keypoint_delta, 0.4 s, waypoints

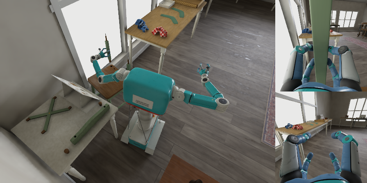R 668 1051 1154, 16 0 99, 70 71 -11, 73, tips 0 -43 123, 43 0 123, 0 43 123, -43 0 123. L -345 1153 1531, 71 -1 71, 50 -70 -51, 41, tips 0 26 123, 28 0 122, 0 -28 122, -27 0 122. Base. Camera 1302, 1 78 62, 100 -1 0

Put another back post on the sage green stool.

R500500499t500500500i500500500r500500500 L504570501493511507507491492t501473486i460499474m504540473r536499478 B500500500
